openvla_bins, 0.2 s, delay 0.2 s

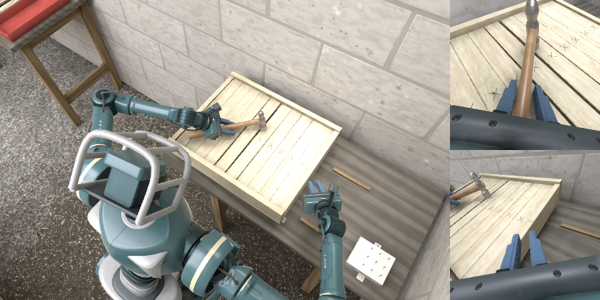R 305 119 1194, -2 -50 86, 100 -7 -2, 16. L 25 -84 1372, 77 16 61, 12 92 -38, 30. Base. Camera 1287, -5 -51 -86

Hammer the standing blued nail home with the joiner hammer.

128 128 128 128 128 128 36 128 128 128 129 129 127 0 128 128 128
